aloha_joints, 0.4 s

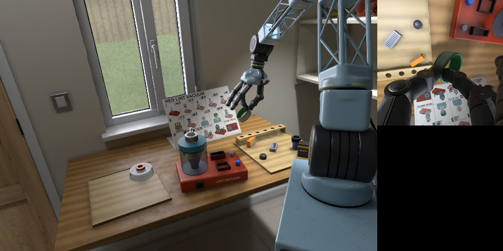R joints 87 26 33 106 -1 53 -97, 411 -502 269, 17 14 -97, 73 64 22, 0, tips 0 -11 177, 30 100 175, 0 11 179, -30 94 176. Torso joints 506. Base. Camera 119 649 699, 44 -80 -40, -89 -44 -10
[1.515, 0.446, 0.577, 1.850, -0.018, 0.928, -1.691, 0.00, 0.000, -0.011, 0.177, 0.030, 0.100, 0.175, 0.000, 0.011, 0.179, -0.030, 0.094, 0.176, 0.506, 0.000, 0.000, 0.000]

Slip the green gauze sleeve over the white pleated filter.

[1.414, 0.323, 0.623, 1.905, -0.023, 0.956, -1.498, 0.00, 0.000, 0.000, 0.173, 0.030, 0.099, 0.175, 0.000, -0.005, 0.173, -0.030, 0.094, 0.176, 0.507, 0.000, 0.000, 0.000]
